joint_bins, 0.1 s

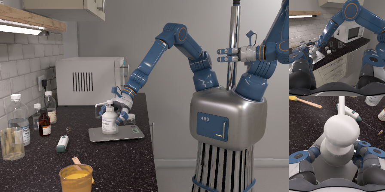R joints -20 60 -33 84 140 8 -44, 710 -169 81, 73 0 -69, 1 -100 0, 63, tips 0 -44 116, 16 42 118, -15 42 117. L joints 30 6 2 128 62 84 -50, 352 149 341, 19 -98 -7, -98 -20 1, 115, tips 0 72 116, 15 -71 117, -15 -71 117. Torso joints 257. Camera 1379 661 379, -71 -68 -19, -69 72 0

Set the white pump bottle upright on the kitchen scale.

124 125 125 134 129 130 128 188 128 124 128 127 132 128 128 132 128 128 128 128 128 128 128 128 255 128 128 128 128 128 128 128 128 128 128
